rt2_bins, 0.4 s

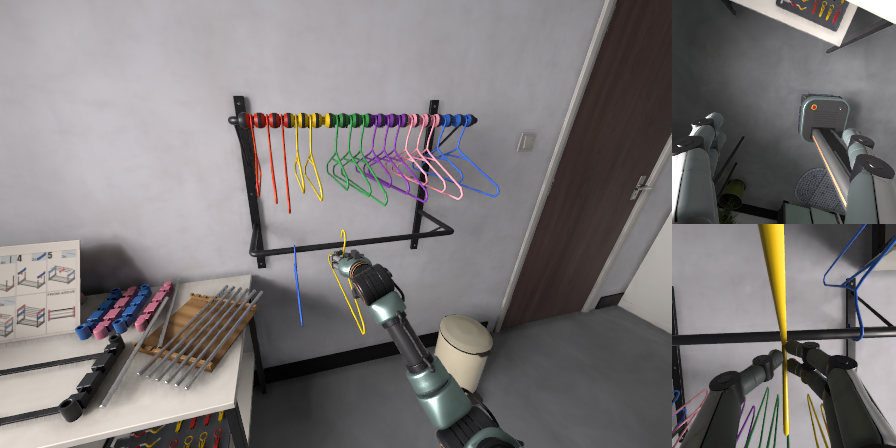R 687 -397 254, 93 -27 -26, 28 96 -1, 1, tips 0 -9 146, 12 9 147, -12 8 147. L 349 400 353, 0 0 -100, 0 -100 0, 126, tips 0 75 145, 12 -74 147, -12 -74 147. Base. Head -30 23. Camera 133 -46 642, 80 -46 -39, -50 -87 0

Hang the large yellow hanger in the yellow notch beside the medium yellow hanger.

0 76 150 179 134 148 132 255 128 128 128 128 128 128 128 128 128 128 128 128 128 128 128 0 128 128 128 128 128 128 128 128 128 128 128 128 128 128
